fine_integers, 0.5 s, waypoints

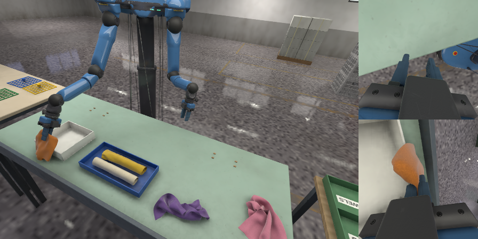R 656 -524 107, 50 -29 -82, 70 -42 57, 7. L 443 297 111, 17 -17 -97, -86 -51 -6, 39. Base. Camera 1455 113 824, -81 12 -58, 9 99 8
65591,-52375,10698,22443,12794,4100,690,44318,29704,11129,26496,-15273,3644,3874,0,0,0

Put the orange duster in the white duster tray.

58795,-48385,3966,22435,12784,4108,507,44321,29715,11154,26495,-15272,3647,3874,-3,-1,4
